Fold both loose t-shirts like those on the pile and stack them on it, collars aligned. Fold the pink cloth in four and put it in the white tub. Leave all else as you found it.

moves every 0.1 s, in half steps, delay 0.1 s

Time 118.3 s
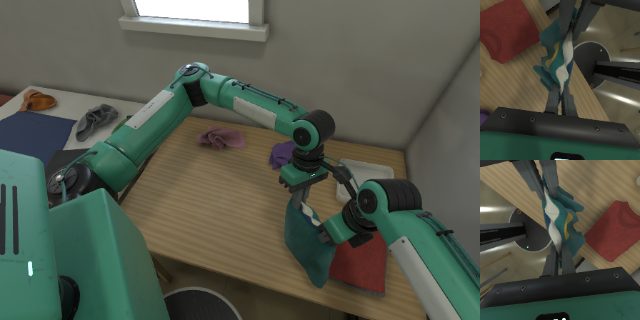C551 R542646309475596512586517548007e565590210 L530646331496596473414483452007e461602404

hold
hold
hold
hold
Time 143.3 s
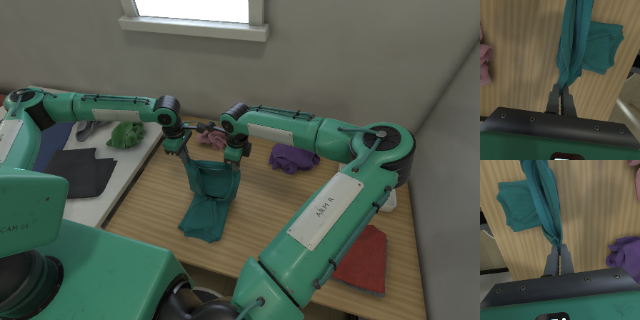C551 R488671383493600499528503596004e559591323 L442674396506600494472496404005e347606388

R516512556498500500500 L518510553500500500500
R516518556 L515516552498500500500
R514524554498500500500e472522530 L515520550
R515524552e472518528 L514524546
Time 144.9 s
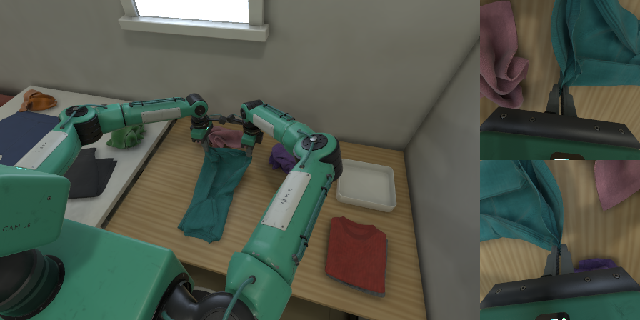C551 R499700420491599493528509596004e538614342 L453701431504599489472491404005e372624390

R506540515 L506538515500500500500e535522493
R503540514 L503538514
R503542512 L502538510
R502540510 L502536508500500500500
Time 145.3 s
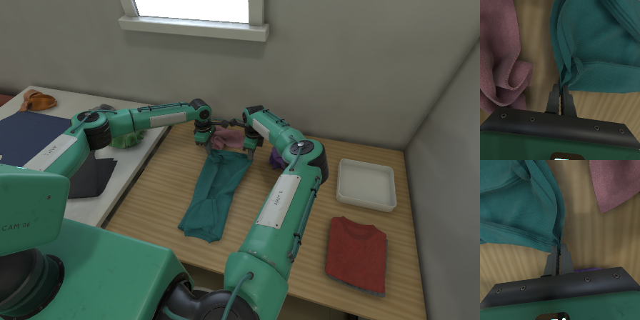C551 R500709424491599492528511595004e533622344 L454710435504599489472490405005e378628389

R501522504 L501522504
R500506500 L500506500
hold
hold
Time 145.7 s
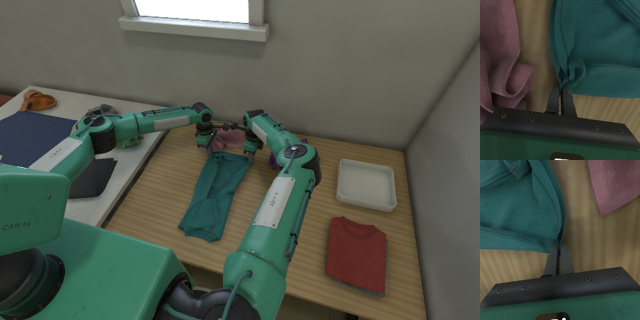C551 R501714425491599492528510595004e530626345 L454714436504599489472490405005e381632388

hold
hold
R502498500 L497498503
R504500501 L496500507
R504500501 L496500507
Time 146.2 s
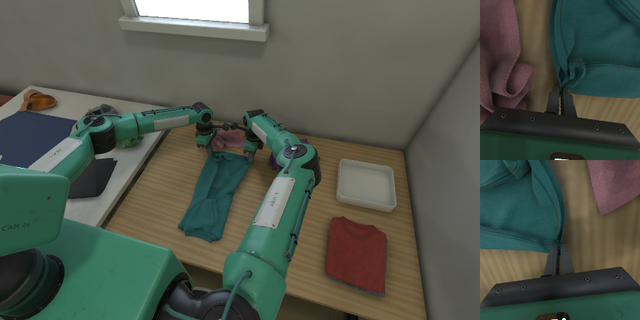C551 R501714426491599492528510595004e529626345 L454714436504599489472490405005e381632388

R504498501500500500505 L497500505500500500505
R502498501 L499498502
R500498500500500500508 L499498502500500500511
hold
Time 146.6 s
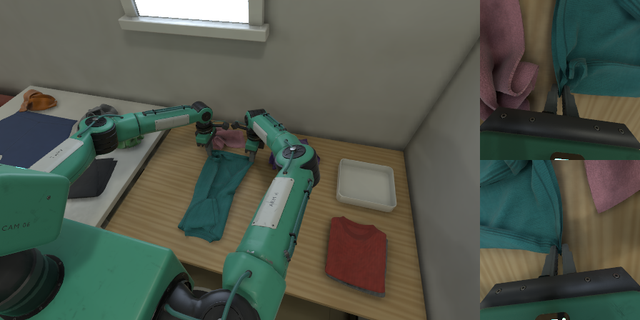C551 R502714426491599492528510595009e529627345 L454715438504599489472490405010e382632387

R500496498500500500509 L500498498500500500509
R500496500 L500496498
L500496500
R501496504506500499500 L501496506506500499500
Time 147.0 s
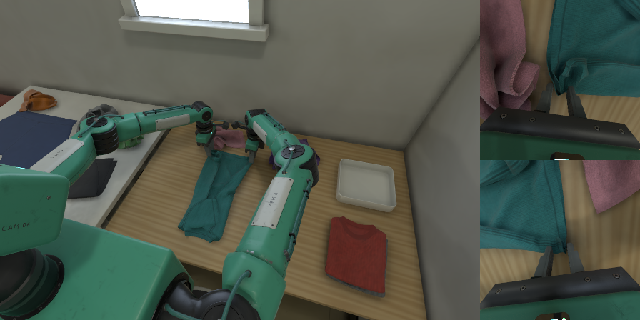C551 R502714427491599492528511595026e528627346 L454714438504599488472490405026e383633387

R502496510512500497500 L504496509511500495500
R502494516516500496500e500492502 L507494513515500494500
R502494518516500496500 L510494516516500496500
R502494516515500494500 L510494514514500497500
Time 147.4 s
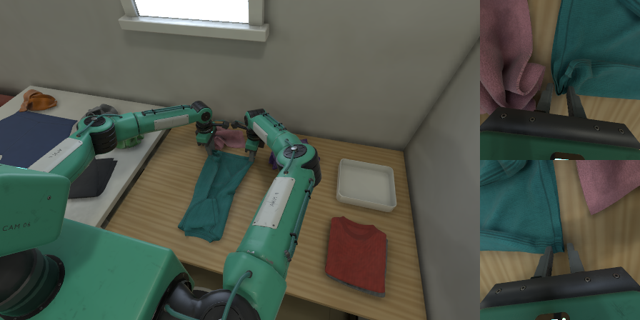C551 R502714429492600499528504596026e529626345 L455714441507600495472497404026e381632388

R501494510514502497503 L506492509513498495503e497492503
R499484502509510502500 L500484502507490494500
R495474495503518505500 L497474495500482494504
R491462490502522508500 L495464489496478493500
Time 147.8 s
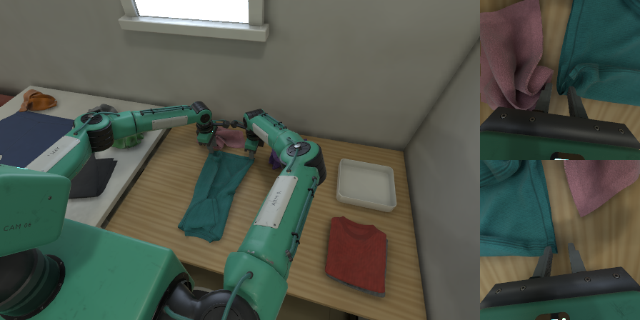C551 R503712432494600508531494595029e532623344 L456712443510599504475506403029e379630388

R490454486500522508504 L496454484494476493503
R490450484498522509500 L494450483494476493500
R489454480498522509503e520474489 L495454479494478493500
R486464479501522510500e520478491 L493464479494478491500
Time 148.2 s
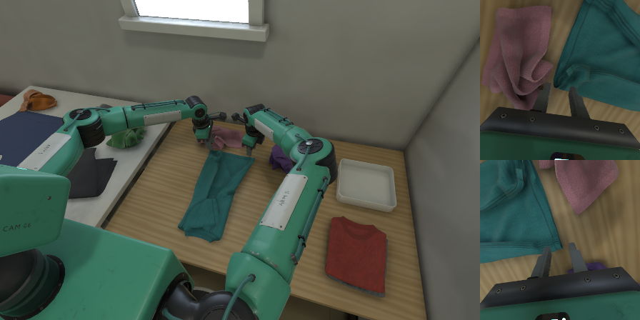C551 R501704430490599509547496588033e538618342 L456704441514599502492504400034e372626390

R488472478499524511500e518484489 L494472477494478491500e476488502
R488484476494528510500 L494486475492474494500
R488494476492532508500 L493494473489468497503
R484500471492534508500 L492500467485466498500
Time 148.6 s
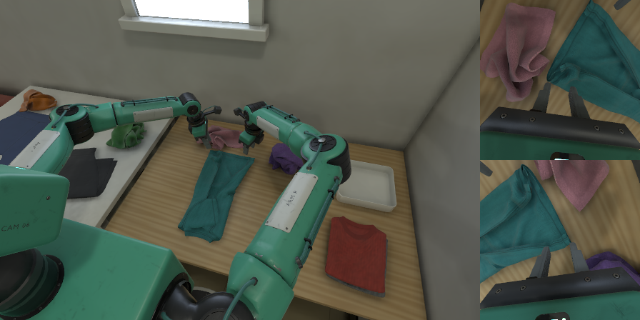C551 R498698426485598510562501578036e543613339 L454698436520598501510499401034e365623390

R484500469490534511500 L491498465487466497500
R485498465490534511500 L492500461487466497500
R481500459490534509500e514494490 L493500454487466497500
R481500457490534509500 L490500453487466497500e479500499
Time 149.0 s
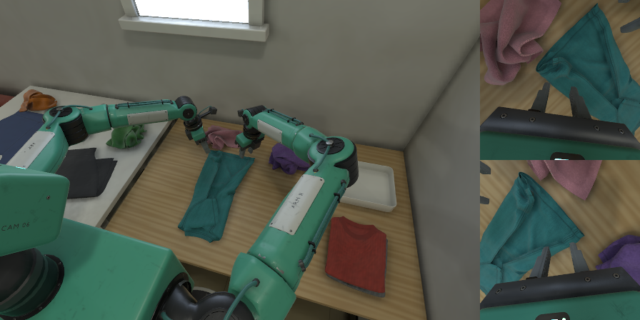C551 R495698419480598508580511559036e546613337 L453698429522597496535489407037e360624390

R480500455490534511500 L489500449487466497500
R480500452490534511500 L490500445487464497500
R480502445490534509500 L491504440485466498500
R478502444490534509500 L491504438485466498500
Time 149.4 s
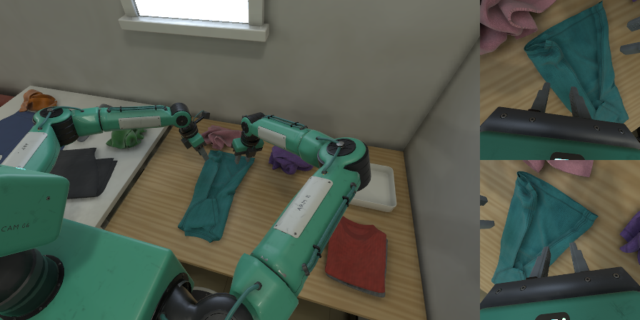C551 R491699410475596507591521536036e551610333 L451699418526596493557479421037e353623389

R477504442490534509500 L490504435487466497500
R476506438490534511500e520494482 L489504431487466497500e469502493
R476506436490534511500 L488506429487466497500
R475506432490534511500 L489508424487464497500
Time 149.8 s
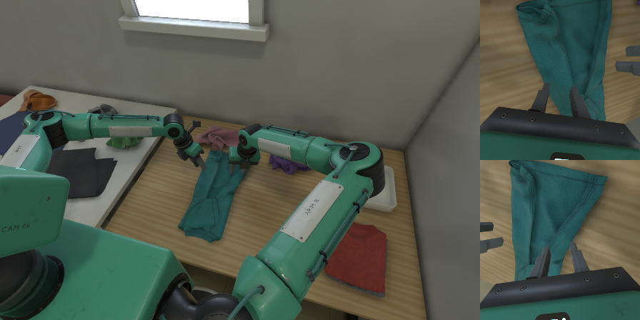C551 R485700398470595508595529510036e556609328 L449700405530595491575471440037e345624387

R474508430490534509500 L489508422487466497500
R474510428490536509500e513492486 L488510419487466497500
R472510431490532509500e510492489 L489512422487468497500
R482506455493520506500 L492506451491480498500
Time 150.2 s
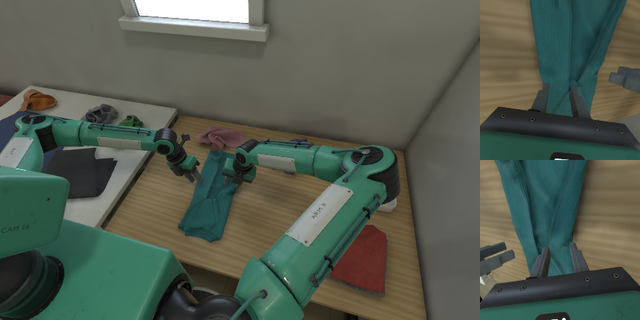C551 R480702383465593509592536483036e560607324 L447702388534593490586464465037e339626385

hold
L500498500
L500500500500500500500
hold
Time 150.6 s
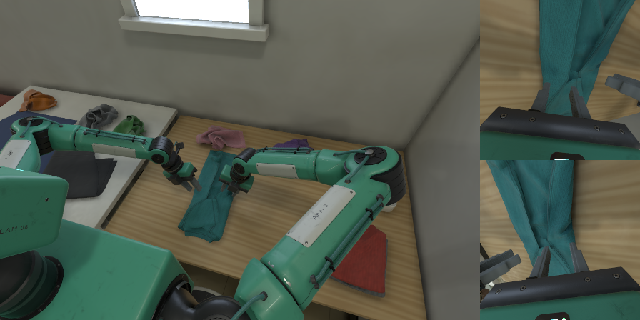C551 R478703378464593510589538474036e561606323 L446703382536593490589462474037e336628384

hold
hold
hold
R497504495502500501493 L494506491501500506500
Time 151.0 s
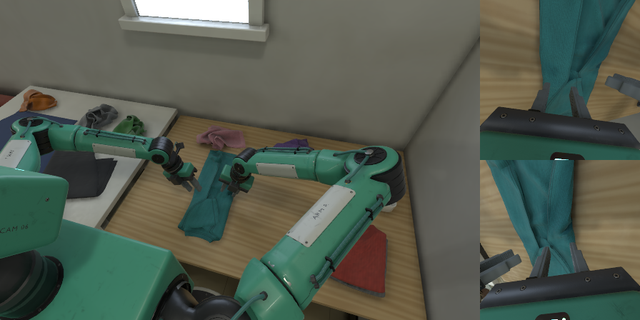C551 R478703378464593510589538474036e561606323 L446703382536593490589462474037e336628384

R492510492503500505486 L490512486503500514500
R491512490 L490514484506500517500
R494512491501502506493 L492514484507500519500
R494512493503502505500 L490516486504500517500e536488512
